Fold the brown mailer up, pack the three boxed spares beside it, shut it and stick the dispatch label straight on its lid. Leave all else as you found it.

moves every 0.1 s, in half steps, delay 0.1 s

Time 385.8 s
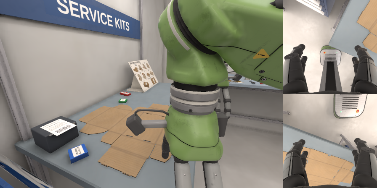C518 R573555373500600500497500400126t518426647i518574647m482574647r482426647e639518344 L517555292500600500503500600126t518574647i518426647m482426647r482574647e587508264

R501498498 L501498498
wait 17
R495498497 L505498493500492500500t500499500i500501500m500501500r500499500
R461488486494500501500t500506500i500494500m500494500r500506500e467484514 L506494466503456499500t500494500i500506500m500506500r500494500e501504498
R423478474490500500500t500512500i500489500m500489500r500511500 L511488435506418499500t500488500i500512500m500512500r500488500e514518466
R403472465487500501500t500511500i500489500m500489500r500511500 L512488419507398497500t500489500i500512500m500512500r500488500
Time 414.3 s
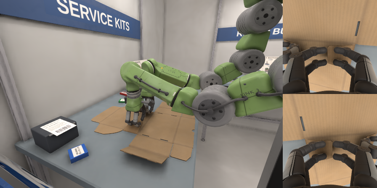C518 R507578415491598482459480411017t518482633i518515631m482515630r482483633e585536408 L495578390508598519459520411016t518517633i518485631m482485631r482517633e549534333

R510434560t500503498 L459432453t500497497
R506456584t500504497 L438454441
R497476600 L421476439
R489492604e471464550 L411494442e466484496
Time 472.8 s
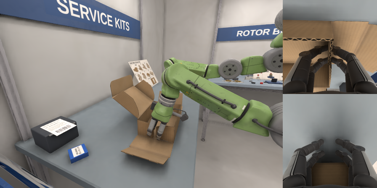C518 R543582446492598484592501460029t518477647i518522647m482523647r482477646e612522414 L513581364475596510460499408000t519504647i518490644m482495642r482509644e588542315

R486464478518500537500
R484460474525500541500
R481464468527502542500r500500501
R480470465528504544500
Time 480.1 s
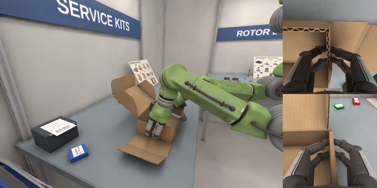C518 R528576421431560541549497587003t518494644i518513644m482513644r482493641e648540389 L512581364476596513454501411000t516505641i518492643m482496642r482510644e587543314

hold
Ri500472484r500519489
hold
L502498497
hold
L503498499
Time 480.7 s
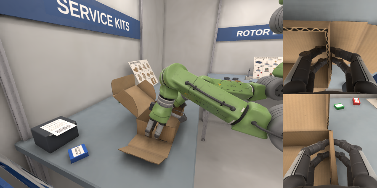C518 R528576421431560540548497587003t518494644i518513644m482513644r482493641e648540389 L512580363477596512455500411000t515505641i518492643m482496642r482510644e587543314

hold
hold
R502500501497492505500 L503498499
R504500501493488507500t500513494i500478489m500480490r500513493 L504498501t500491494i500507497m500507496r500493497
R504510501t500509496i500482492m500485493r500509496 L506500502
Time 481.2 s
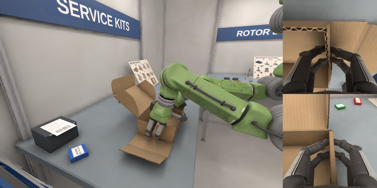C518 R528576421430560538546498589003t518494644i518513644m482513644r482494641e649540389 L512580363477596512455500411000t515505640i518491643m482496642r482510644e587543314

R504520501497494505500t500507497i500486494m500488495r500505497 L506502502500498500500m500507497
R503528499t500506497i500489495m500490496r500503498 Lt500492495
R504536501t500505498i500491496m500492497r500502499
R504540501t500506497m500493497r500501500
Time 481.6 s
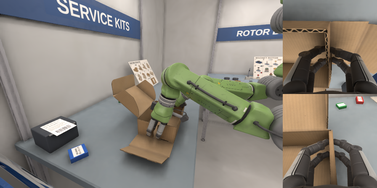C518 R528576421429560536545500589005t518493645i518514644m482514644r482493642e649540389 L513580363476596512456500410000t515505640i518491643m482496642r482511644e588543314

R504542501t500505498i500492497m500494498r500499501
Rt500504498m500494498
R506542502501496506500i500492497m500494498
R505540503m500495498r500499500
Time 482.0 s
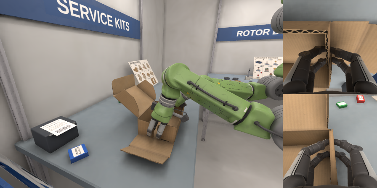C518 R528577421429561535545500589005t519493644i518514644m482515644r482492643e648540389 L513580363476596512456501410000t515505640i518491643m482496642r482511644e588543314

Rt500503499i500493498
Rr500498500
R505538503
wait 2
L497502505
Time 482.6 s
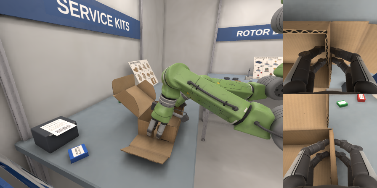C518 R528577421430562535544500590006t519493644i518515645m482515644r482490643e648540389 L513580363476596512456501410000t515505640i518490643m482496642r482511644e588543314

L494502505
hold
hold
R504524505503494509500t500502499i500494498m500496499
R504510505503492509500t500501499i500497499m500498499
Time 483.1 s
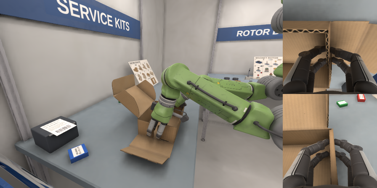C518 R528577421430562535544500590006t519493644i518515645m482515644r482490643e648540389 L513580363477596512456501410000t515505640i518490643m482496642r482511644e588543314

R502502504502492511500t500499500i500501500m500501500
R502496504m500501500r500499500
R503488502t500498500i500501500m500501500r500497500
R504476501501496506500t500497500m500502499
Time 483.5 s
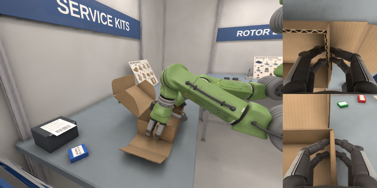C518 R528576421429562533543500590009t519493644i518518645m482517645r482490643e649540389 L512581364477596512456501410000t515505640i518490643m482496642r482511644e587543314

R511446495497498493500t500494500i500504500m500504500r500494501
R517422492491504484500t500485502i500511501m500512502r500487503
R520436492476512486500t500479502i500517501m500517502r500480503
R516464494458522491500t500477502i500520501m500521502r500477503
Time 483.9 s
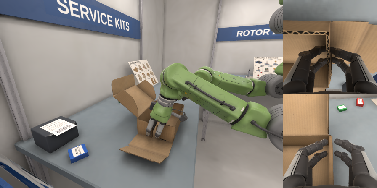C518 R531565421433567531544502590026t519481646i518524646m482524646r482480644e648536389 L512580364477596512456500410000t515505640i518490643m482496642r482511644e587543314

R516482498452530492500t500479500i500520500m500521500r500477501
R516484498452532492500t500481500i500520500m500520500r500478501
R517482500454532490500t500486500m500514500
R518484498454534490500i500507500m500507500r500493500
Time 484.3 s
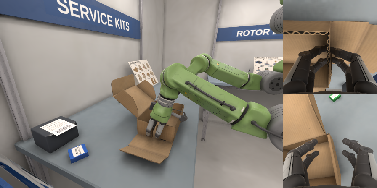C518 R534561420441578521560525576071t519458647i518545647m482546647r482456647e643533391 L512581364477596512456500410000t515505640i518490643m482496642r482511644e587543314

R516484498456536487500i500501500m500501500
R514490500457536485500m500498500
R511494502458536483500
R508500503458536483500
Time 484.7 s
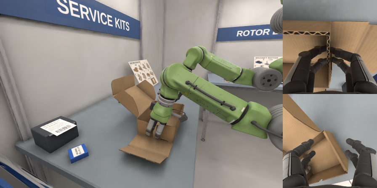C518 R537559419452587507579540546086t519450647i518551647m482552647r482449647e637530393 L513580364477596512456500410000t515505640i518490643m482496642r482511644e588543314

R508504503461538483500
R509504504463538480500
R509504504464538478500
R508504503465538476500
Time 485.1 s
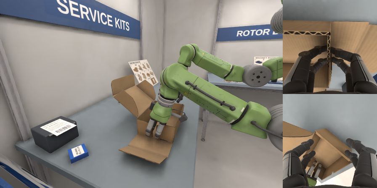C518 R539559420464593492593537510086t519450647i518551647m482551647r482449647e629527398 L512581364477596512456500410000t515505640i518490643m482496642r482511644e588543314

R508506503469538474500
R507506505470540473500
R508506503471540471500
R508506503473536472500
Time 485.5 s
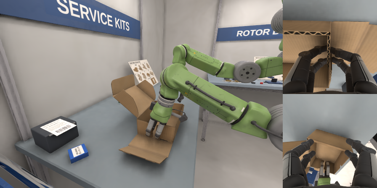C518 R541561420478595477595517475086t519450647i518551647m482551647r482449647e622523403 L512581364477596512456500410000t515505640i518490643m482496642r482511644e588543314

R506510502484522482500
R503516499495508494500
R502512497
hold
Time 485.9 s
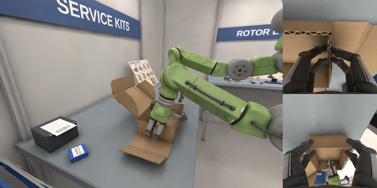C518 R542563421486594468591499458086t519450647i518551647m482551647r482449647e618521406 L512581364477596512456500410000t515505640i518490643m482496642r482511644e588543314

R503500499
hold
hold
hold
R502496497
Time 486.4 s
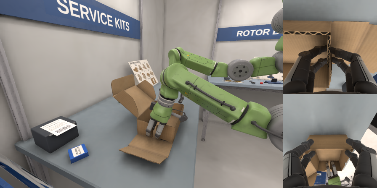C518 R542564421486594468591500458086t519450647i518551647m482551647r482449647e618522406 L512581364477596512456500410000t515505640i518490643m482496642r482511644e588543314

R505494496
hold
hold
hold
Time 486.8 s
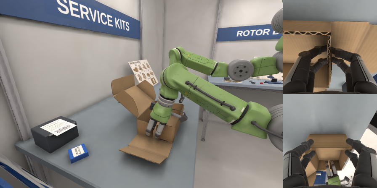C518 R542564420486594468591500458086t519450647i518551647m482551647r482449647e618522405 L513581364477596512456500410000t515505640i518490643m482496642r482511644e588543314

R500506500502502501500 Lt500495497i500505498m500505498r500495498
R500514500502504501500 L503496499t500499500i500501500m500501500r500499500
R502522497 L503494499t500501500i500499500m500499500r500501500
R502528497 L501492498t500501500i500499500m500498500r500501500
R502530497 Lt500502500i500498500m500498500r500502500
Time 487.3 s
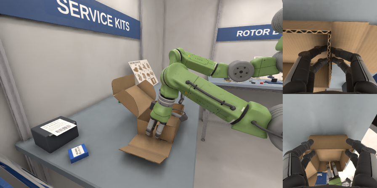C518 R542565421484594469590500456086t519450647i518551647m482552646r482449647e619523405 L513580364476596512456500410000t515506641i518489643m482495642r482512645e588543314

L500496500t500502500i500498500m500498500r500502500
L499498502t501507502i500494501m500491502r500506501
Rm500498502 L498490503t502510504i500493502m500488503r500507501
L498462503497500493500t503511504i500493502m500488503r500507501
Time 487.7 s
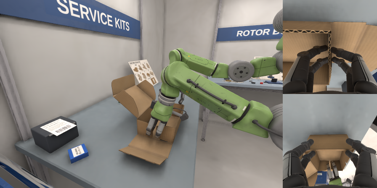C518 R542565420484593468590501456086t519450647i518551647m482552645r482450646e618523406 L513579364476596512456501410007t515509641i518486644m482492643r482514645e587543314

L496434499495500489500t502508503i500494502m500492502r500505501
Rm500496503r500499501 L492420487493508488500t501505502m500495501
L487424469491520489500m500497501r500502501
L469444443491544489500t501502501
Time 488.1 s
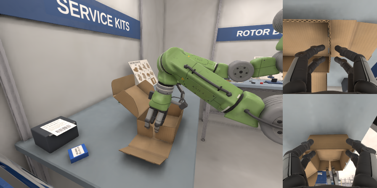C518 R542565420484593468590500456086t519450647i518551647m482553645r482450646e618523406 L512567363482598510454501411025t518520646i518479646m482480646r482521646e582537317

Rm500495503r500498501 L450470420491570489500
L443490410493584493500
L440504411495590494500m500499500
Rm500495502r500498501 L440516413496592495500
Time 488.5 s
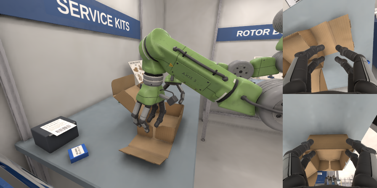C518 R542565420484593467590500457086t519450647i518551647m482552646r482450646e618523406 L504559348493599510419500441028t519522647i518478646m482478646r482522647e573527314

L444526416498594499500
L446538422502594501500
Rm500494502 L451550433504588501500
L464568456509570501500
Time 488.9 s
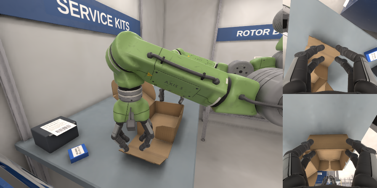C518 R542565420484593468590500457086t519450647i518551647m482552647r482450647e618523406 L492565329503599511400503506028t519522647i518478646m482477646r482522647e564520308

L482582483512548501500
Rr500497501 L497568505509526501500
Rm500493502 L506536519
L514484529
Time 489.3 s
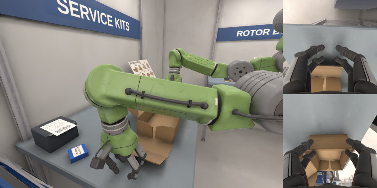C518 R542565420484593468590500457086t519450647i518551647m482552647r482450647e618523406 L488579324509598516410502544028t519522647i518478646m482477646r482522647e558522305

L518440534
L522418549
Rm500492502 L527420560
L527440560
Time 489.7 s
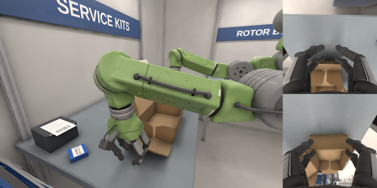C518 R542565420484593468590500456086t519450647i518551647m482552647r482450647e618523406 L491570331508598516410500544028t519522647i518478646m482477646r482522647e561520308

Rr500497501 L525460556
L523470552
L521472548
Rr500496500 L520480542
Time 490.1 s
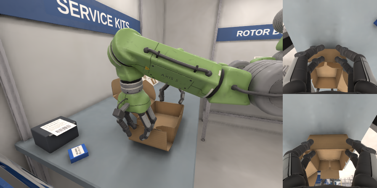C518 R542565420484593468590500456086t519450647i518551647m482552647r482450647e618523406 L497560343508598516410500544028t519522647i518478646m482477646r482522647e564516312

Rm500492502 L515492532
L492522490e498504496
L473554450e493512478
Rm500492501e507512493 L473582448e493532478
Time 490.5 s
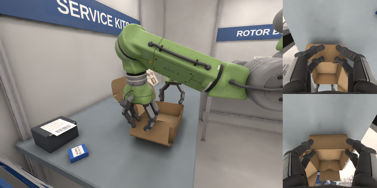C518 R542565420484593467590500456086t519450647i518551647m482551647r482449647e618523406 L499559347508598515410500544028t519522647i518478646m482477646r482522647e565516314

L483598469
L492592490
Rm500492502 L499570502
L505540511m500501501
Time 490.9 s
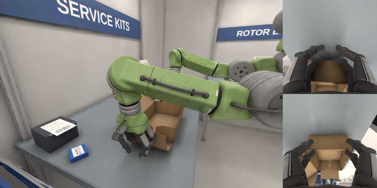C518 R542565420484593468590500456086t519450647i518551647m482551646r482449647e618523406 L495577339509598516410501544028t519522647i518478646m482477646r482522647e564523311

Rm500491502 L506510516502500504500
L506486519507500514500
L509470523512500528500
L511460527516500540500
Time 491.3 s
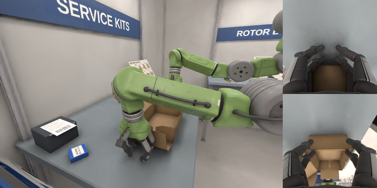C518 R542565420484593468590500456086t519450647i518551647m482552646r482449646e618523406 L496580342504598518410496544028t519522647i518478646m482478647r482522647e567527311

L512456528517500546500m500499499
L515460532516498547500
L517468538517496550500
L519478540515494549500
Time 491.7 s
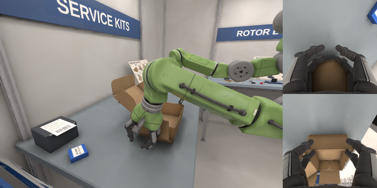C518 R542565420484593468590500456086t519450647i518551647m482551646r482449646e618523406 L498571348473592529417463541028t519522647i518478646m482478647r482522647e585535307

L521482541514494551500
Rm500491503 L522488542509494550500
Rr500498501 L524494543502500547500
L516496540475526544500
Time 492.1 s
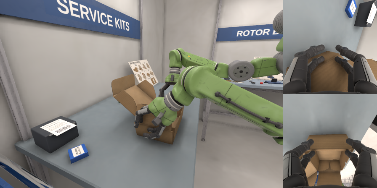C518 R542565420484593468590500456086t519450647i518551647m482551646r482448646e618523406 L502566357441573535435432533028t519522647i518478646m482477646r482522647e604543302

Rm500491502 L508498534447552539500
L505500528432564536500
Rr500499500 L509506526429566534500m500500501
L512512525426566534500
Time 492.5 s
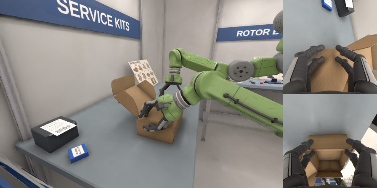C518 R542565420485593468590500457086t519450647i518551647m482551647r482448647e618523406 L505563363431564534472433569028t519522647i518478646m482477646r482524647e608543300

Rm500492502 L510518524426566534500
L507528522427568533500m500501500r500496499
L502534518433564531500m500501499
Rm500492501 L497534512458540522500r500496499
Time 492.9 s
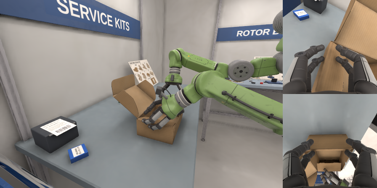C518 R542565420485593467590500457086t519450647i518551647m482551647r482448646e618522406 L507565368431564533526479594028t519522647i518478646m482477647r482525647e608542300

Rr500500501 L491532506485514511500r500496499
L491522503
Lm500502500
Li500500501
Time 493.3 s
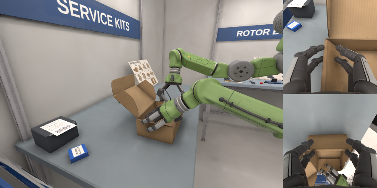C518 R542565420484593468590500457086t519450647i518551647m482551646r482448647e618523406 L507570370430562534544500590029t519522647i518478646m482477647r482522646e608543300

Rr500501500
L494512501t500497500i500499500m500501500r500500501
Rm500493502 L484524502501500503500t500495500r500501501
L476536503501500506500t500495500m500500499
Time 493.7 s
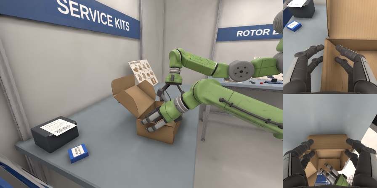C518 R542565420484593468590500456086t519450647i518551647m482551646r482448646e618523406 L507570370430562534544500590029t519522647i518476647m482477647r482522646e608543300

L480532501t500495500m500500499
Rr500502501 L488518497501498503500t500495500m500499500
L492510494499496502500t500495500
Rm500492502 L492508494499496502500t500495500
